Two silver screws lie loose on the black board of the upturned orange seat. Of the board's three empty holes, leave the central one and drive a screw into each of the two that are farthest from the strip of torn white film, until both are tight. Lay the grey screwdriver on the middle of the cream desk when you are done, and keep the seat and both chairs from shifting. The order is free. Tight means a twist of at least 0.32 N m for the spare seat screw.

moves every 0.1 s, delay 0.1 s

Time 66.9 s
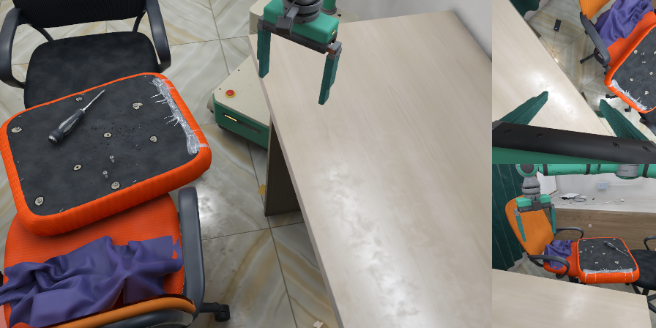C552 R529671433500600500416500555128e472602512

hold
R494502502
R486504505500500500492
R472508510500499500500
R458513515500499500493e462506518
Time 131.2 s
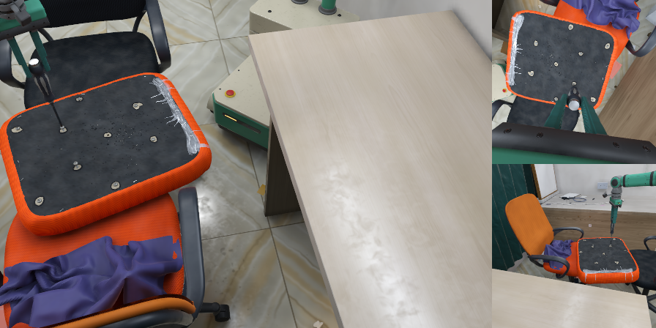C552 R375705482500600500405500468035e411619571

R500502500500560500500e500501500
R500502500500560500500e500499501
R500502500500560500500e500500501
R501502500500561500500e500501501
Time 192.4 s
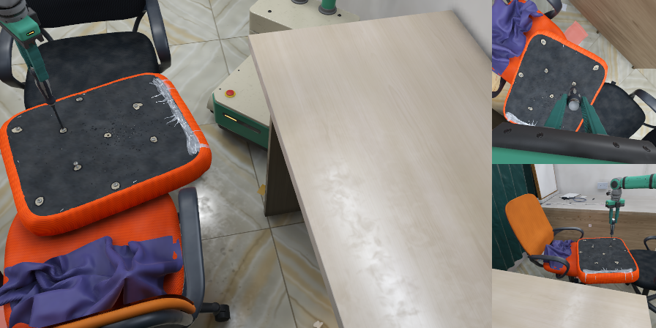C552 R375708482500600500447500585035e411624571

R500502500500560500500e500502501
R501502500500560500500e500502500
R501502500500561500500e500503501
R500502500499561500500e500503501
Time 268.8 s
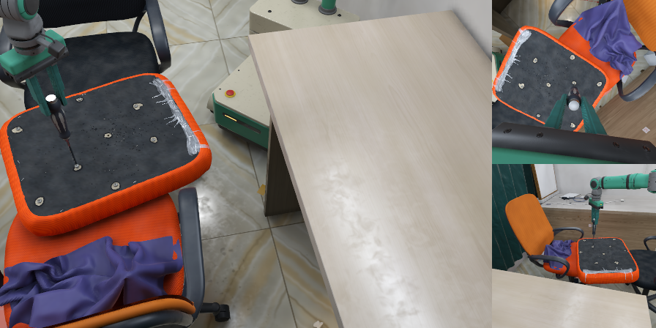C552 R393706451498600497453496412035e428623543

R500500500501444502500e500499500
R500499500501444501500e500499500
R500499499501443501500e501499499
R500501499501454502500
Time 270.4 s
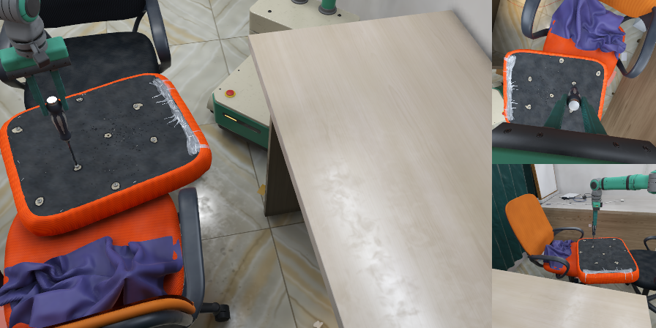C552 R393707451498600497406497467035e428624543

R500502501499556498500e500502500
R501502501499556498500e500502500
R501502500499558499500e501502499
R501502500499559498500e502502498
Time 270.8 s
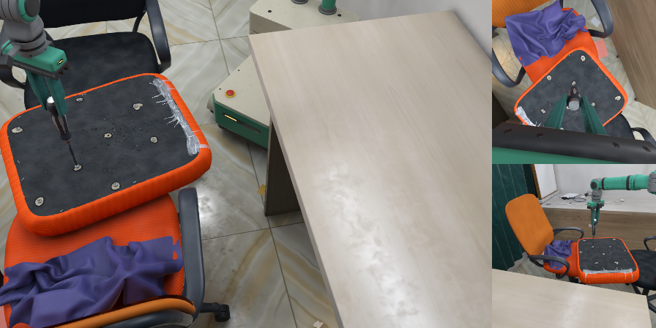C552 R393707451498600497413500549035e428624543

R500502500499559498500e502502498
R500502501499560498500e501502499
R501502500499560498500e501502499
R501502500499560498500e501502499
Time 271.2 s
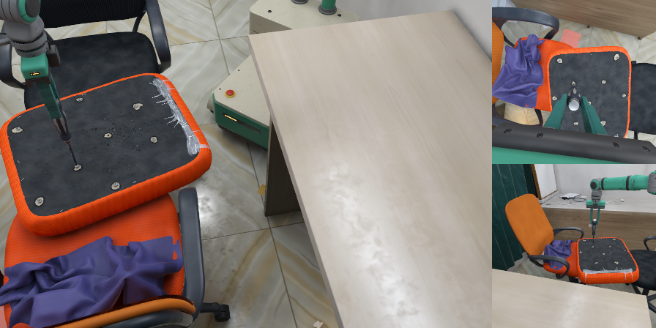C552 R393707450498600497484503599035e428625543

R501502500499559498500e502501498
R500502500499559498500e501502499
R500502501499560498500e501502499
R500502500499558498500e501502499
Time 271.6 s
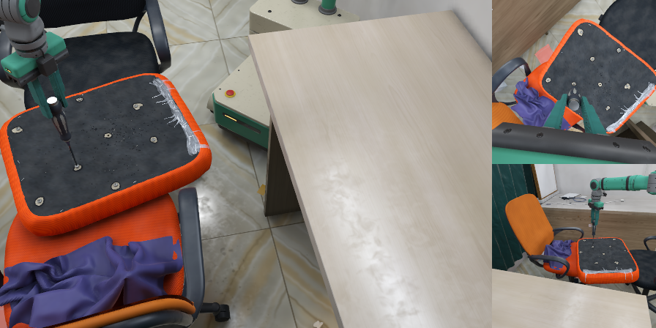C552 R393707450498600497574504567035e429625543

R500502501499540498500
R501502501500516499500
hold
R501502500
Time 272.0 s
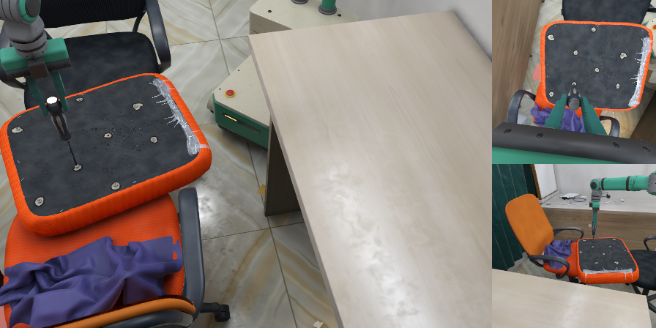C552 R393707450498600497593503537035e428625543

hold
R501502500501499500500
R501499501501480500500
R501496501501456501500
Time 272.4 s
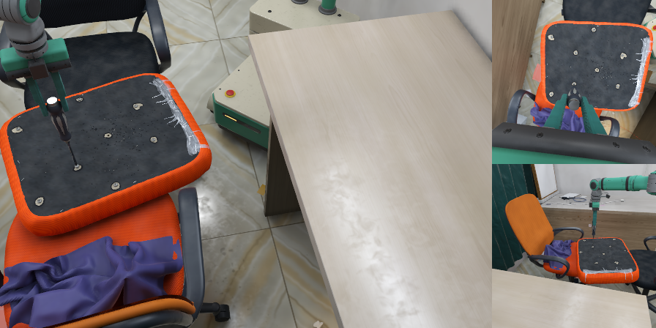C552 R393707450497600497591504541035e429625542

R500495501501444501500e499495501
R500497500502442501500e500495499
R500498500502441502500e500497499
R501499501501441502500e499499501
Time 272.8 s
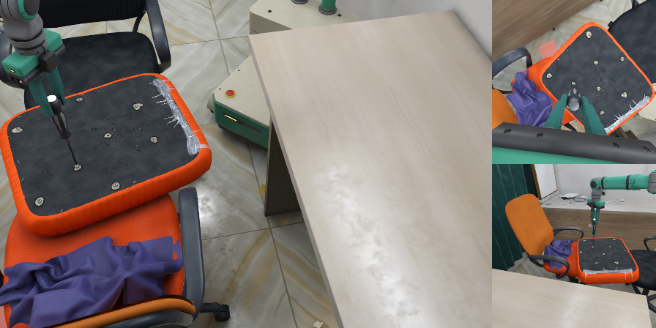C552 R393706450498600497521503598035e428624543

R500499501501441502500e499499501
R499500501502441502500e500499499
R500500500502441502500e501499499
R500499500501441501500e500499500
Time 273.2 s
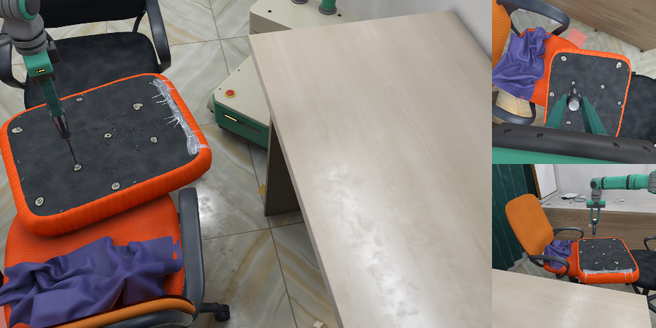C552 R393706451498600497446501584035e428624543

R499499500501441501500e500499500
R499499500501442502500e500499500
R500499499501444502500e500499500
R500499500501444502500e500499500
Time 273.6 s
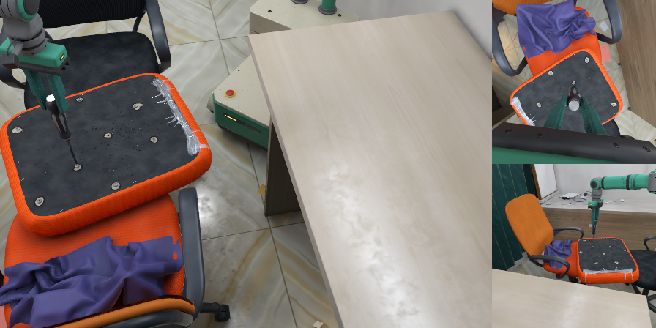C552 R393706451498600497401499513035e428624543

R500500500501443502500e500499500
R500500500501443502500e500499500
R499499499501444502500e501499499
R499499499501444502500e501499499
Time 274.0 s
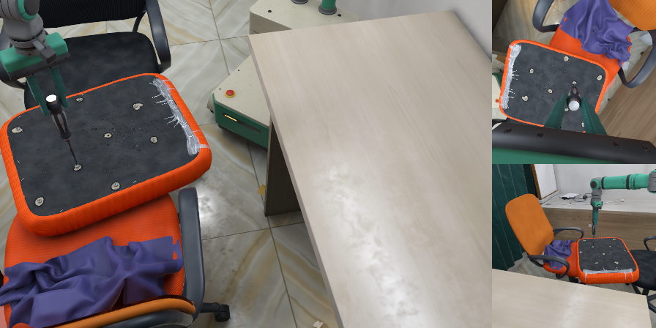C552 R393706451498600497432497426035e428623543

R500499499501444502500e500499500
R500499500501444502500
R500499500501444502500
R500500500501443501500
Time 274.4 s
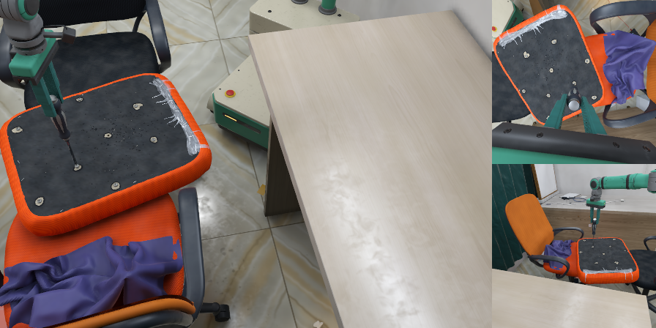C552 R393706451498600497510497401035e428623543

R500501500501450501500e502498498
R500504500501472501500
R500505500500498500500
R500504500499527499500
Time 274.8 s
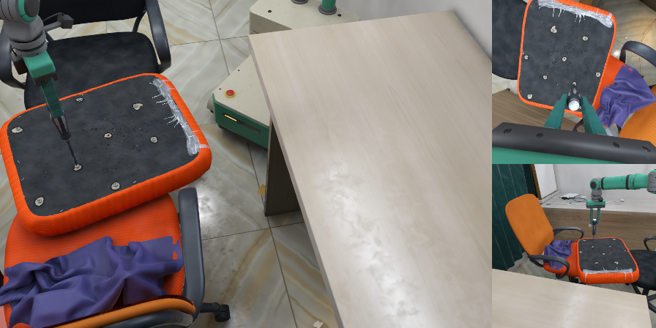C552 R393707450498600497551499414035e429624542

R500502500499548499500
R500502500499556499500e500501500
R500502501499557498500e500499500
R499502501499557498500e499500501
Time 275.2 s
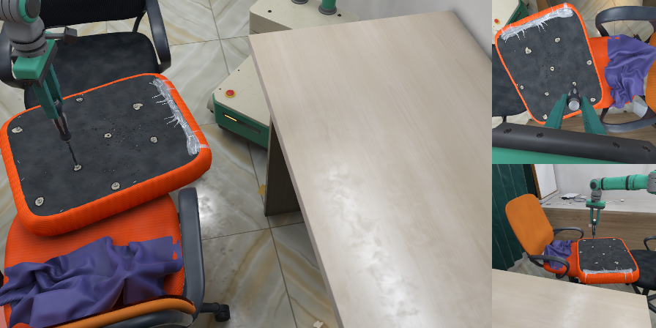C552 R393707450498600497477497403035e429624542

R500502501499557498500e500502500
R500502501499557499500e500502500
R500502501499557499500e500501500
R500502500499557498500e501501499
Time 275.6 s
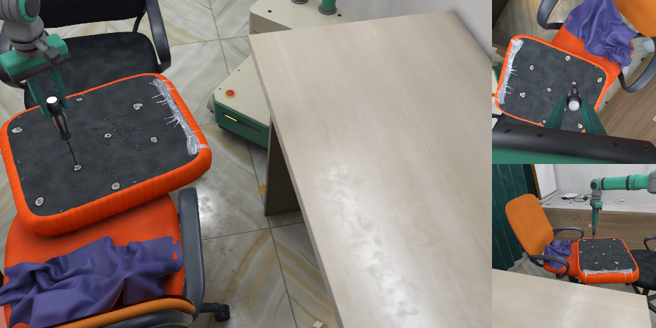C552 R393707451498600497412497453035e428624543

R501502500499557498500e501502499
R501502500499557499500e500502500
R501502501499557498500e500502501
R500502501499558498500e500502500
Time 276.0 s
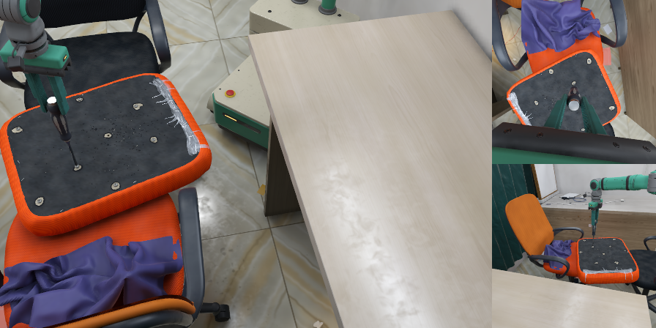C552 R393707451498600497403499525035e429624543

R501502500499559498500e501501499
R501502500499560498500e501501499
R501502500499560498500e501502499
R500502500499560498500e501502499
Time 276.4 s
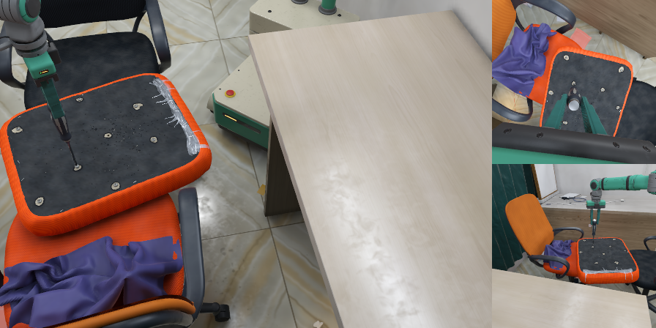C552 R393707451498600497468502595035e428625543

R500502500499560498500e502502498
R500502500499560498500e501502499
R501502500499560498500e501502499
R500502500499560498500e501502499
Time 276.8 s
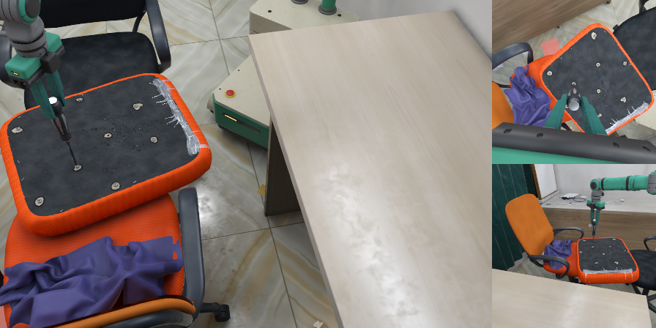C552 R393707450498600497554504584035e429625543

R500502500499560498500e501502499
R500502501500544499500
R501502501500520499500
hold
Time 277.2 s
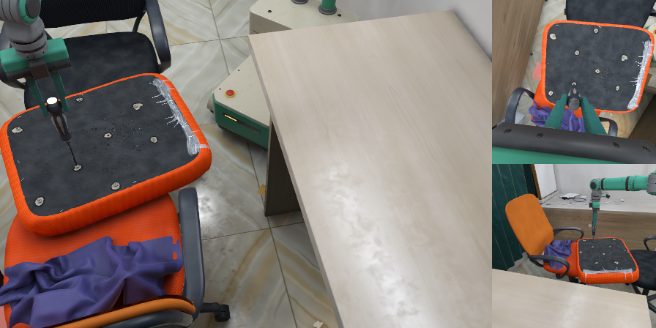C552 R393707450498600497592503538035e429625543

hold
R501501500501497500500
R501498500501476500500
R501495501501453501500
